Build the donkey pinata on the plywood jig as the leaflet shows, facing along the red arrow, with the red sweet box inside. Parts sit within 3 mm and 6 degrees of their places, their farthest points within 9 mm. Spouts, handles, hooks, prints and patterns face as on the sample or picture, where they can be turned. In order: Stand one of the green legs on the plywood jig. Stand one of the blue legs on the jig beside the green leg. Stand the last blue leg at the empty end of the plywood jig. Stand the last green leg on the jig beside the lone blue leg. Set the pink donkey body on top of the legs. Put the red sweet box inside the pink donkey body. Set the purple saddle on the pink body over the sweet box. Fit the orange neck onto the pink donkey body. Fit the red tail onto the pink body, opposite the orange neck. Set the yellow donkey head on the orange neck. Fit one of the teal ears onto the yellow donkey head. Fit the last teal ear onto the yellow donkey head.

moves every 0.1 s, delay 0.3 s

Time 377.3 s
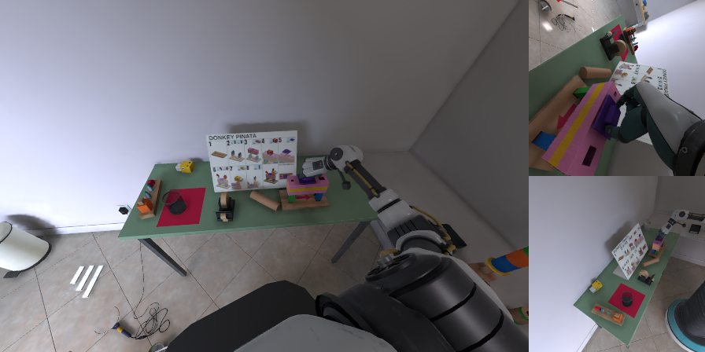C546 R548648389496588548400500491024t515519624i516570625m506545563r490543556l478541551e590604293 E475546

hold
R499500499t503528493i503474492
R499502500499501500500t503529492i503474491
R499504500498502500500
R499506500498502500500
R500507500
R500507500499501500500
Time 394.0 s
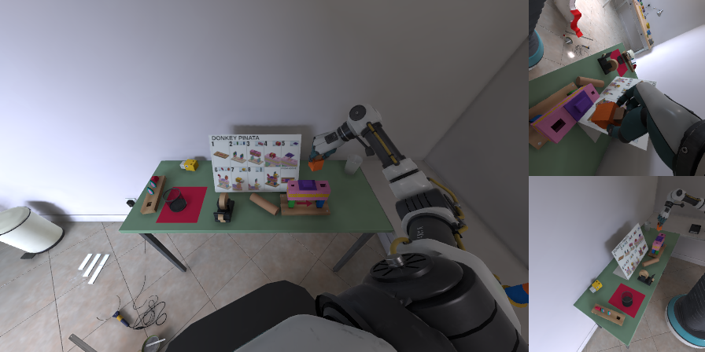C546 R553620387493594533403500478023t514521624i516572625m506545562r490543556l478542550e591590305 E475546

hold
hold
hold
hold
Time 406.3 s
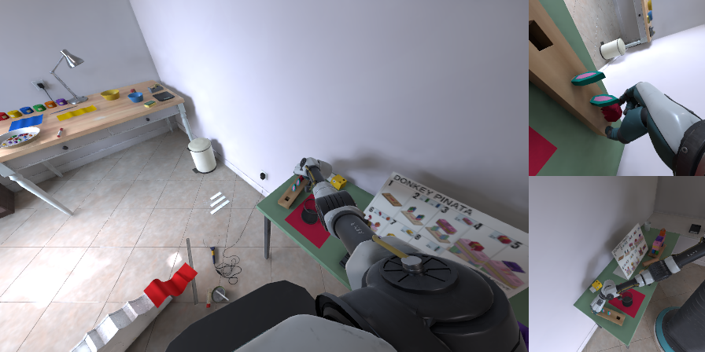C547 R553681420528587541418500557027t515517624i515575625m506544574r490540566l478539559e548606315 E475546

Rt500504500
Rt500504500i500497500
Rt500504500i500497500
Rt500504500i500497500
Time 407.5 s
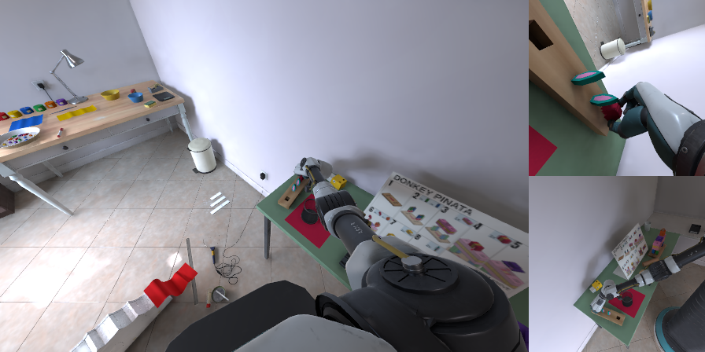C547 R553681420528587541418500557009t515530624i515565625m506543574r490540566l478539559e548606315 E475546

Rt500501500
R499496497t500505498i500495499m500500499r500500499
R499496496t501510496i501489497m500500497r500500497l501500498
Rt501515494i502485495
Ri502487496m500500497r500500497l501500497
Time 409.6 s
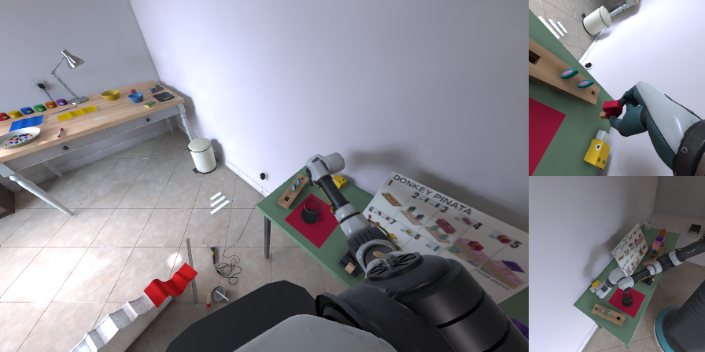C546 R565656404540587528443500582001t515538623i516563624m507545563r490542556l478542551e571619293 E475546

R517478478500519500500
R517477476500519500500
R518476476499518501500
R519475475499518501500
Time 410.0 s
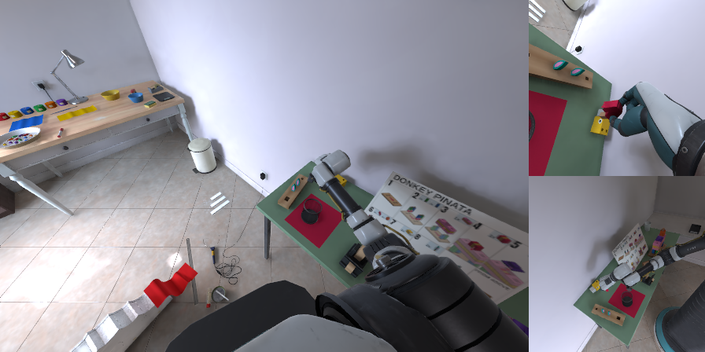C546 R572648394545588516467500594001t515538623i516563624m507545563r490542556l478542551e579617287 E475546

R519475475500517500500
R516479479500513500500
R512484483499510500500
R506490491
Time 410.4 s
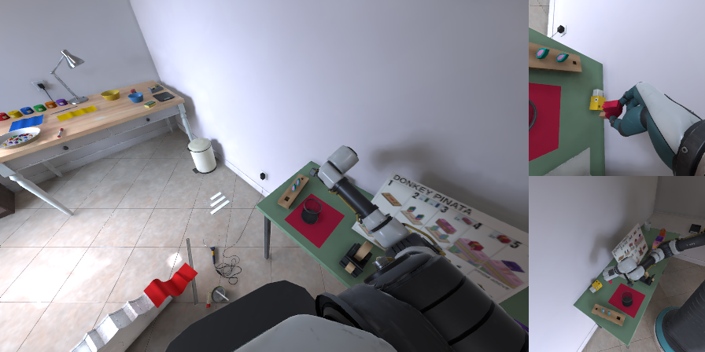C546 R581638383547588503494500600001t515538623i516563624m507545563r490542556l478542551e590610284 E475546

hold
hold
R498499500
hold
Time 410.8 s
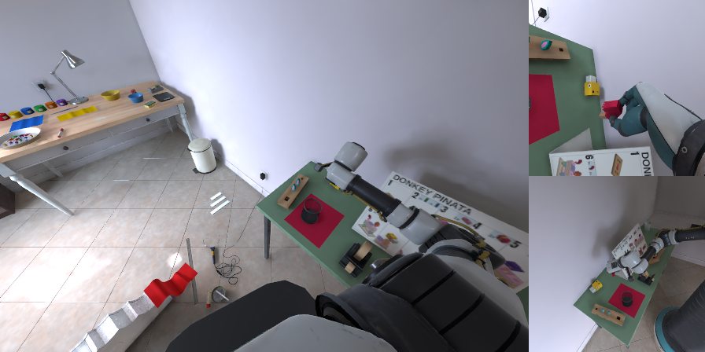C546 R586631376547588496508500600001t515538623i516563624m507545563r490542556l478542551e601597284 E475546

B498500494
B496501483
B493502470
B490503458
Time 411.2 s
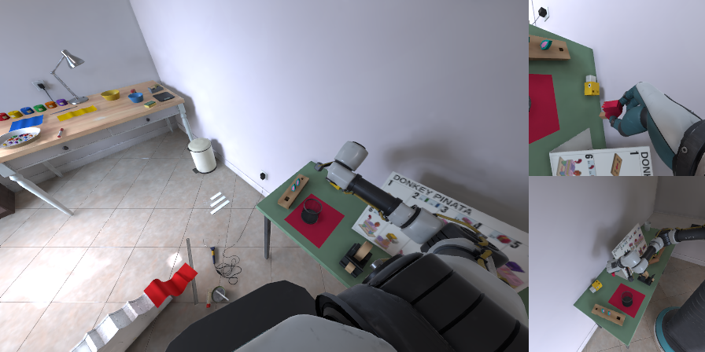C546 R586631376547588496508500600001t515538623i516563624m507545563r490542556l478542551e601597283 E475546

B488504448
B486504439
B485504432
B483505428
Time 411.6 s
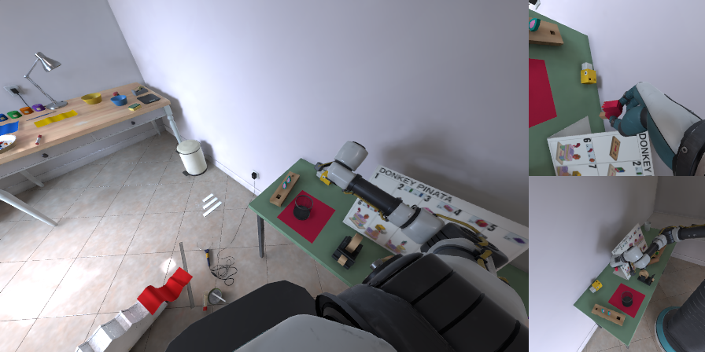C547 R586632375547588496508500600001t515538623i516563624m507545563r490542556l478542551e602597283 E475546

B482506424
B482506423
B483506425
B484505426
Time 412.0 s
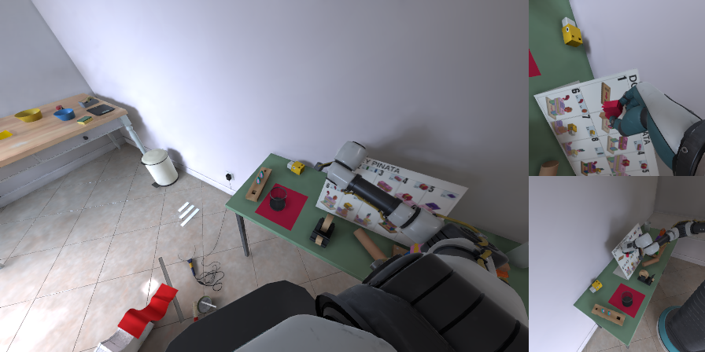C546 R586632376546588496508500600001t515538623i516563624m507545563r490542556l478542551e601597283 E475546

Rt502511496i502487496r500501500 B485505432
B486504439
B488503449
B491503460
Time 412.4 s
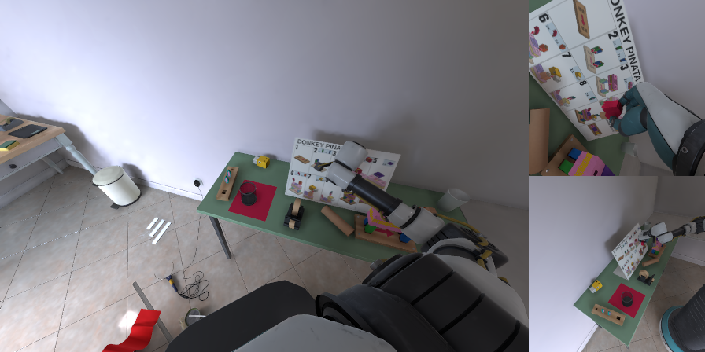C546 R586631376546589496508500600001t515538623i516563624m507545563r490542556l478542551e601597284 E475546

B493502471
B496501483
hold
hold
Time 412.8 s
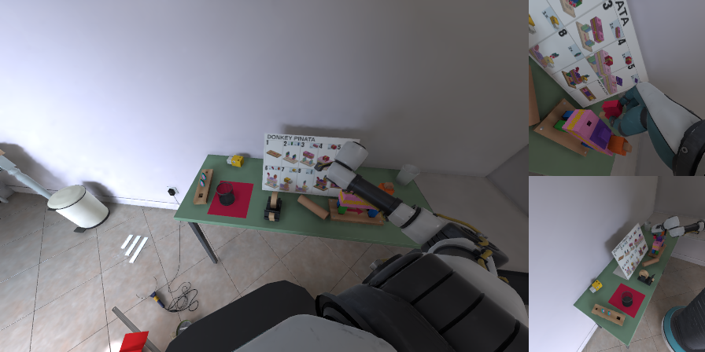C546 R586631376546589496508500600001t516538623i516563624m507545563r490543556l478542551e601597283 E475546

hold
hold
hold
R498507498502499500500
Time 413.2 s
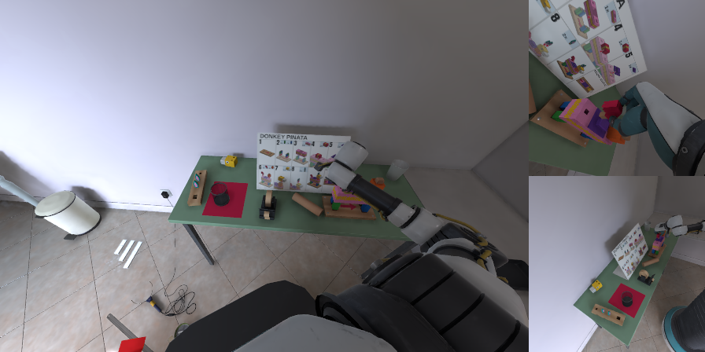C546 R586631376546588496508500600001t516538623i516563624m507545563r490543556l478542551e601597284 E475546

R497517498504497501500
R497521499504497501500
R498518499503498501500
R498510499
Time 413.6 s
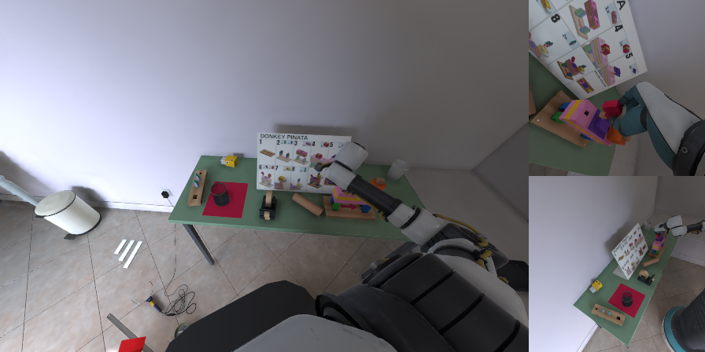C546 R586633376547588497508499600001t516538623i516563624m507545563r490543556l478542551e601598283 E475546

hold
hold
hold
R499499500
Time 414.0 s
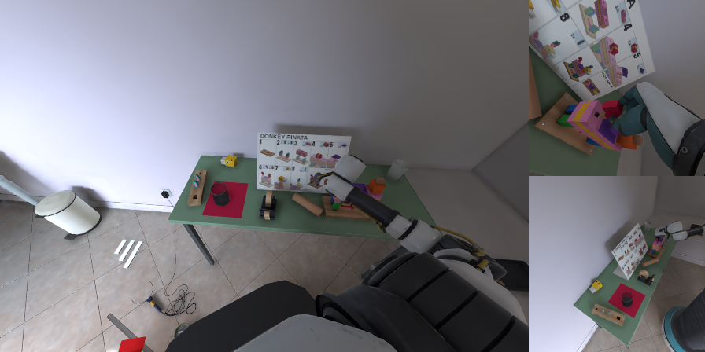C546 R585640376545589502505495600001t516538623i516563624m507545563r490543556l478542551e600601279 E475546

hold
R499501500501500500500
R499503501
R499505501501501499500
R499504500
R499504500
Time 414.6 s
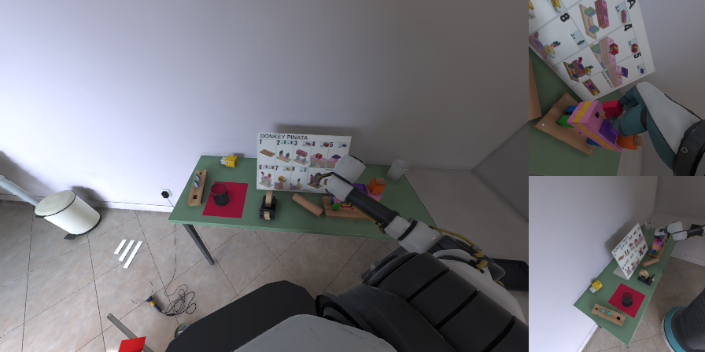C546 R585641376545589503505494600001t516538623i516563624m507545563r490543556l478542551e600603278 E475546

R499504500
R498504500
R499504499
R500505499
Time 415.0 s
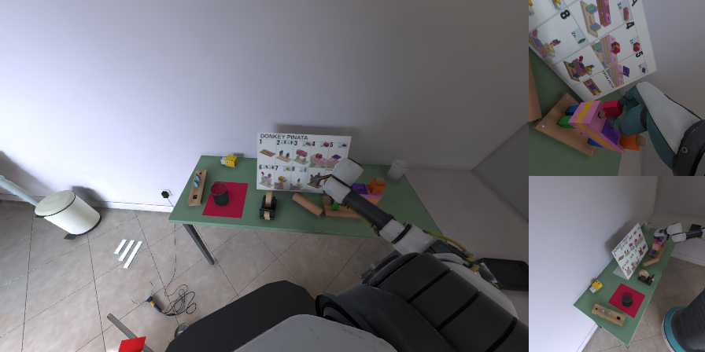C546 R586644376546589503506494600001t516538623i516563624m507545563r490543556l478542551e597606278 E475546

R499499500500500500500
R500498500
R500498500
hold
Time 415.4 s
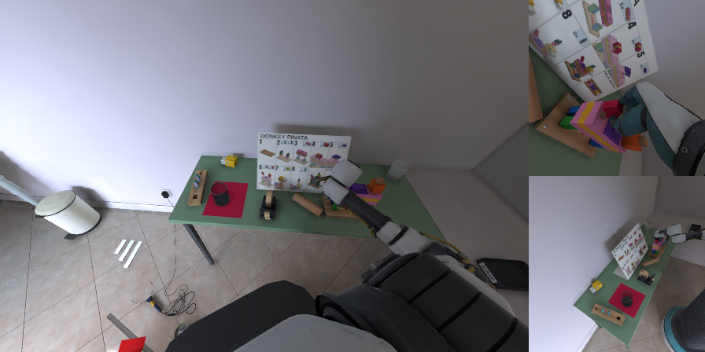C546 R585645376546589504505493600001t515538623i516563624m507545563r490543556l478542551e596608278 E475546

hold
hold
hold
R499500499
R499502499
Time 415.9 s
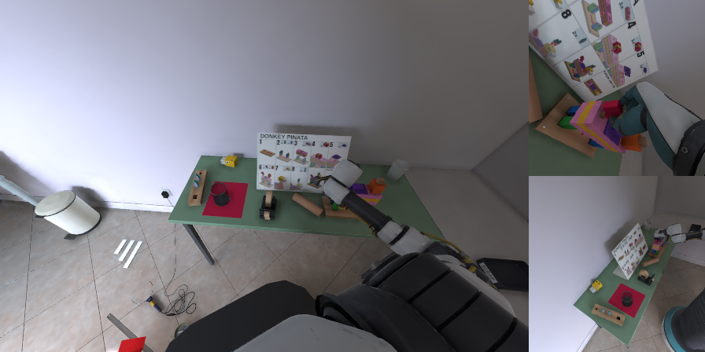C546 R585644376546589504505493600001t516538623i516563624m507545563r490543556l478542551e597607277 E475546

R499505499500501499500
R499506499501501499500
R499508499
R500509500500500499500
R500499501500500500500
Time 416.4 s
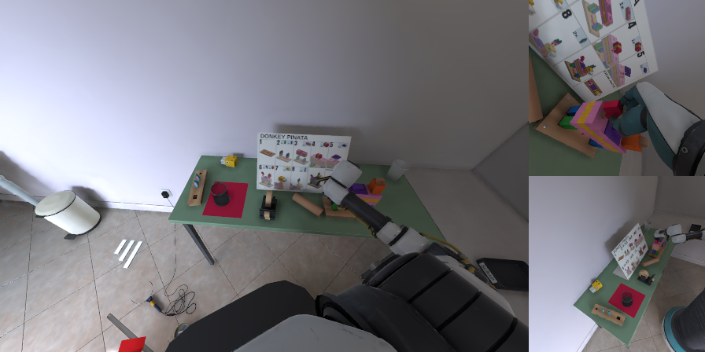C546 R585645376546588504506493600001t515538623i516563624m507545563r490543556l478542551e596608277 E475546

hold
R501499500
R499499499
hold
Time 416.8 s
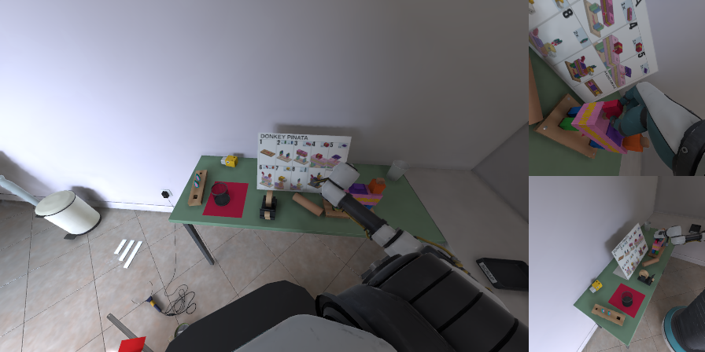C546 R585645377547588505506491599001t515538623i516563624m507545563r490543556l478542551e595610277 E475546

hold
Rt502512496i502485495
R499501499t503520492i503478491
R499504499501501500500t503521492i504477491
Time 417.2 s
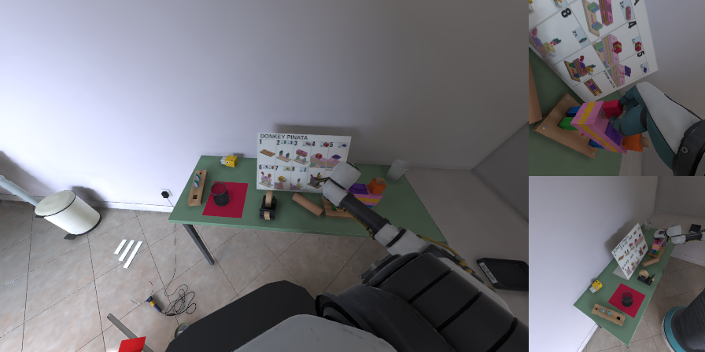C546 R585645376547588505506491599001t515538623i516563624m507545563r490543556l478542551e595609277 E475546

R499505499
R499507499501501501500
R500509499i501476490
R500511499
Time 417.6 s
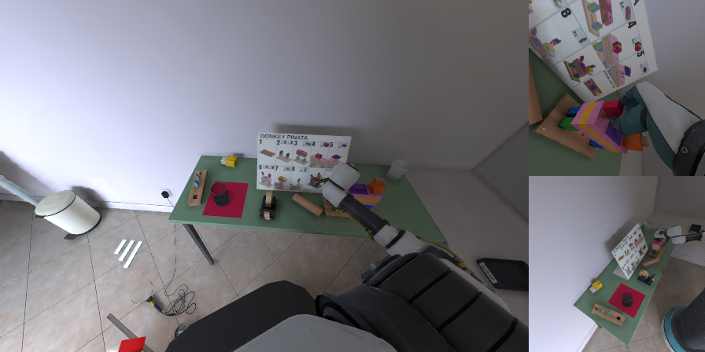C546 R585646376547588506507490599000t515539623i517563624m507545563r490543556l478542551e595609276 E475546

R501512499
R501512500t506520492
R502514499
R502516499t504521490i504477491
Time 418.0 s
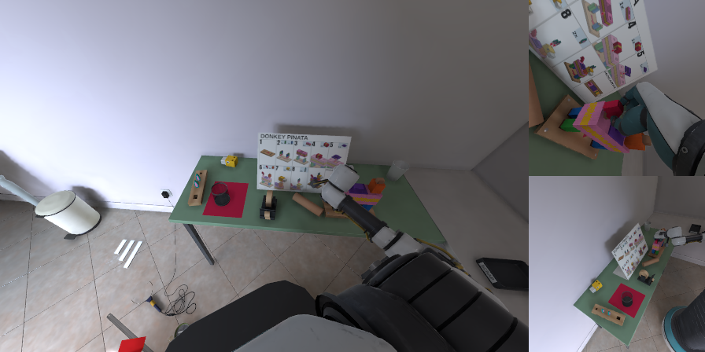C546 R585647377547588507507488599000t513539623i515563624m507545563r490543556l478542551e594611276 E475546

R502517499
R501516499
R501515499
R501516498
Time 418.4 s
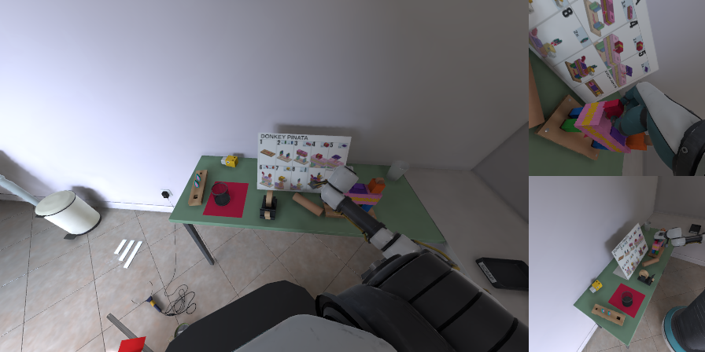C546 R585649377547588507507488599000t513540622i515564624m507545563r490543556l478542551e593612276 E475546

R501517498
R499499502500500500500
R500497502
hold
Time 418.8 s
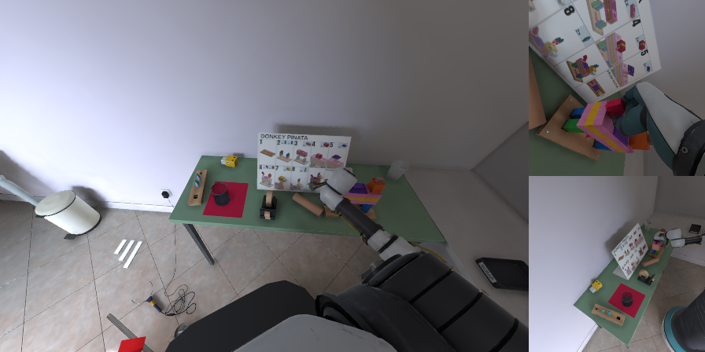C546 R585650377547588508507488599000t511542621i515565625m507545563r490543556l478542551e592614276 E475546

hold
hold
hold
hold
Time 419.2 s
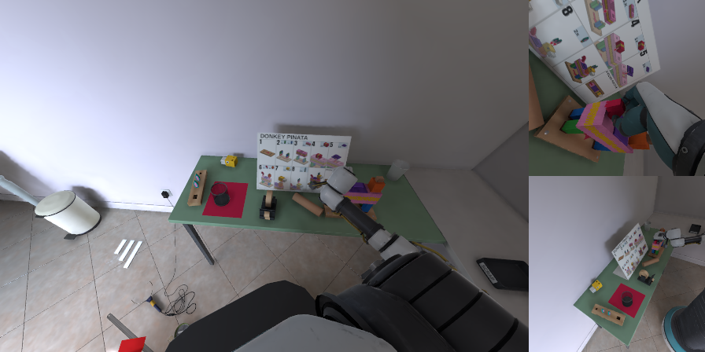C546 R585650377547588508507487599000t512542621i515565625m507545563r490543556l478542551e591613275 E475546

R499501499
R499500498
R498500498
R498500498
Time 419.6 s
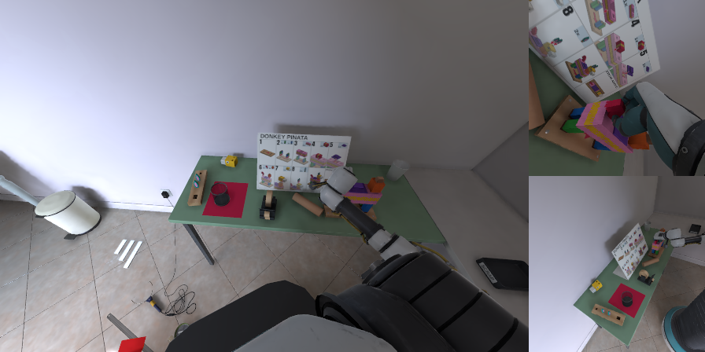C546 R585650377547588508507487599000t512542621i515565625m507545563r490543556l478542551e592613275 E475546

hold
hold
hold
R499499500
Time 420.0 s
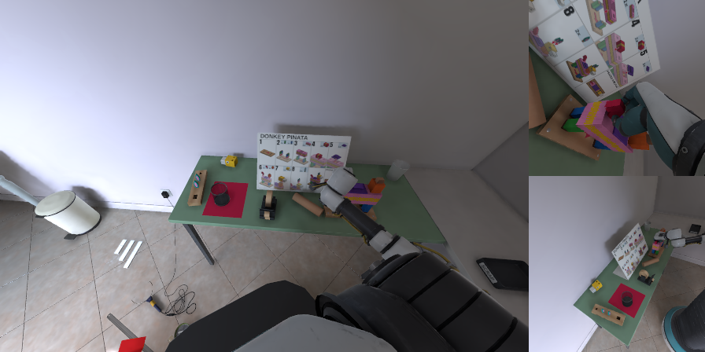C546 R584650376547588508507487599000t512542621i515565625m507545563r490543556l478542551e592613274 E475546

hold
Rt504520492
hold
Rt503512495i503485495
R499500500t501502499i501497500
Rt500498500i500502500
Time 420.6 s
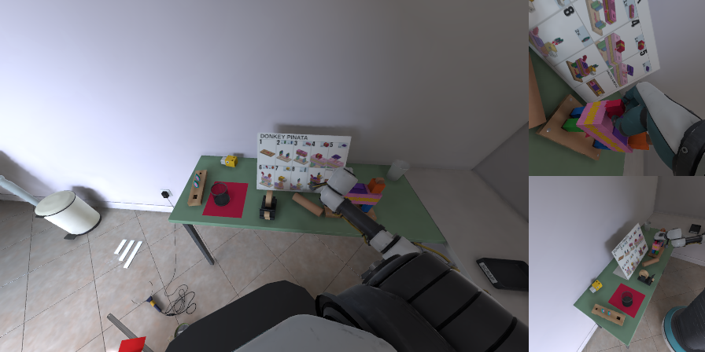C546 R584649376547588508507487599000t512541621i515565625m507545563r490543556l478542551e592613274 E475546

Rt500497500i499504500
Rt501488501i500508500m500500502r500499501l500499501
Rt503470502i500522500m500499505r500497503
Rt503462502i500530500m500499504r500498506l501498505
Ri500520500m500497506l501499504
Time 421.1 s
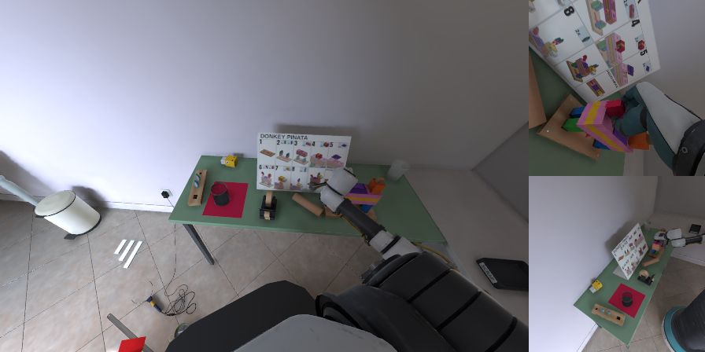C546 R585650376547588508507488599002t511539622i515567625m507545563r490543556l478542551e592613274 E475546

Rt501485500m500498507r500500503l501498504
Rm499499507r500500502l500500504
Rt500498500m499501506r500500502l500500504
Rm499502506r500500502
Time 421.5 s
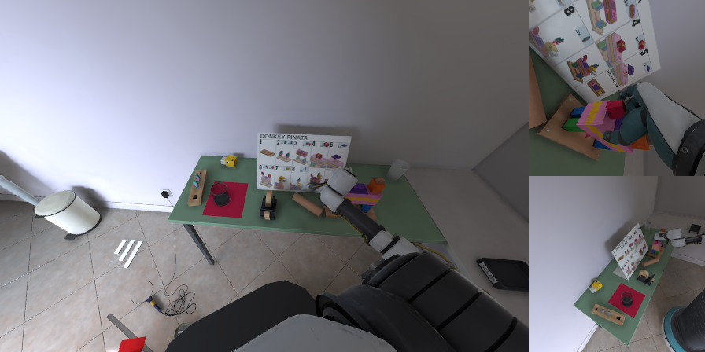C546 R584650376547588508507488599053t515501624i515596625m507542569r490540562l479540555e592613274 E475546

Rm500503506r500500502
Rm500503505r500500502
R500497500m500503504
R501487500
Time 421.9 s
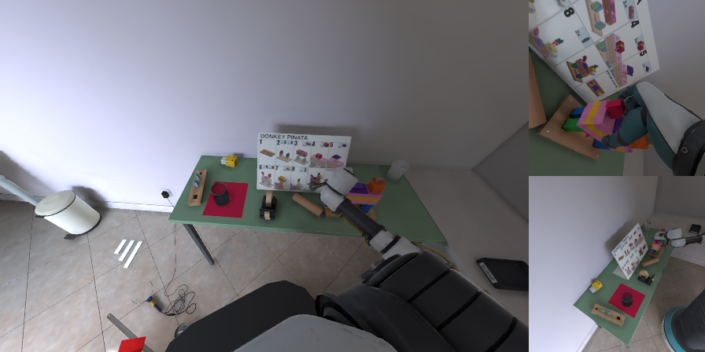C546 R584649376547588508507487599056t515498624i515596625m506542574r490540564l478539559e593613274 E475546

R500477495499502500500
R497472482499505500500m500499497
R495476469499509499500m500498496
R495485460498514499500
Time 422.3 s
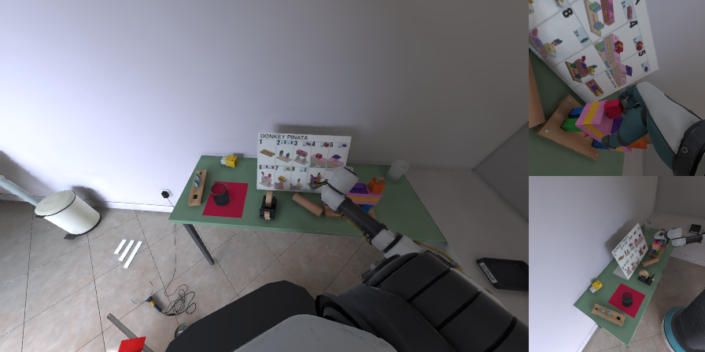C546 R585647376547588508507488599058t515498624i515596625m506545578r490540566l478539560e594611275 E475546

R495493457498517500500
R496497457498517500500
R496499461498515499500
R497499469498512499500
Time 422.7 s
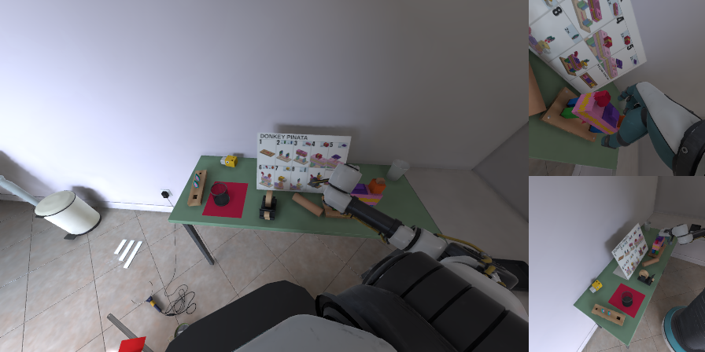C546 R584638364548588501519489597057t515498624i515596625m506544575r490540566l478539560e602601274 E475546

R497499478498508500500
R498499490499504500500
hold
hold
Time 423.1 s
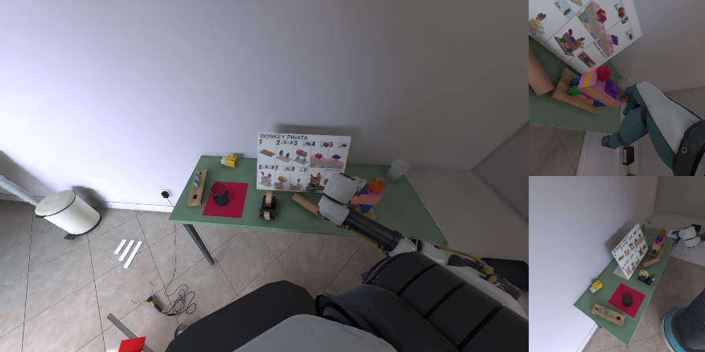C546 R583638347547588488541491591057t515498624i515596625m506544575r490540566l478539560e602604269 E475546

hold
hold
B502499504
B505497513
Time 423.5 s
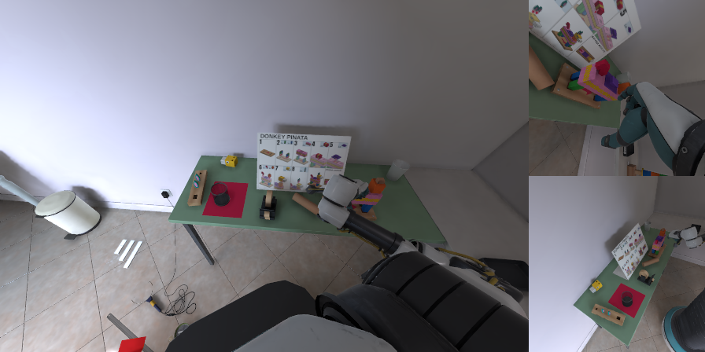C546 R583638345546588487543491590057t515498624i515596625m506544575r490540566l478539560e602604268 E475546

B510495524
B515493534
R497500503 B519492543
B523490553
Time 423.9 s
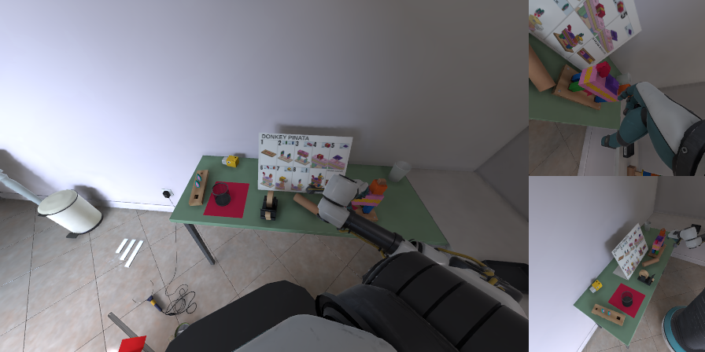C546 R583637345546588487543491590057t515498624i515596625m506544575r490540566l478539560e602604269 E475546

B526488561
B529487567
B532487572
B533486576
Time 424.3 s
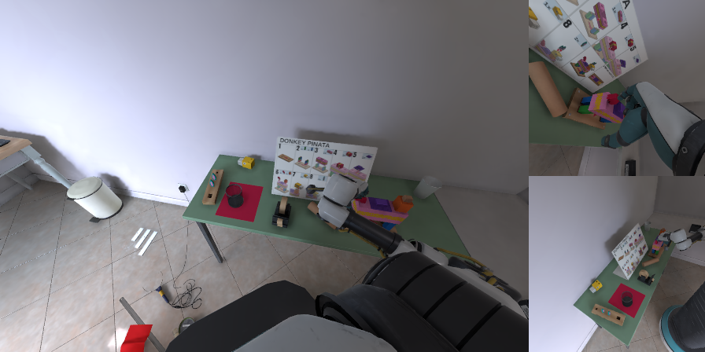C546 R582638345546588487543491590057t515498624i515596625m506544575r490540566l478539560e601605269 E475546

B534486579
B535486580
B535486579
B533486576
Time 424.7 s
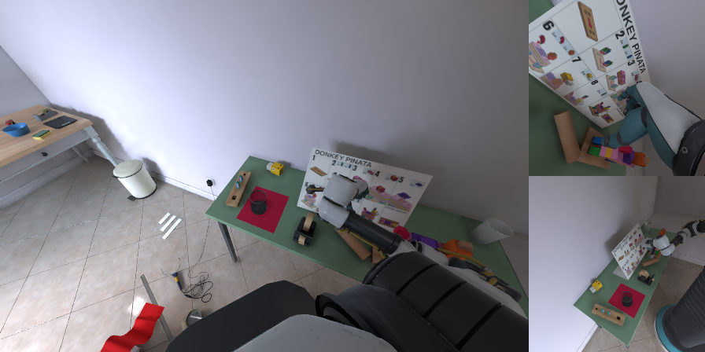C546 R582638345546588486543491590057t515498624i515596625m506544575r490540566l478539560e600605274 E475546

B532487574
B529488568
B526488562
B523489554
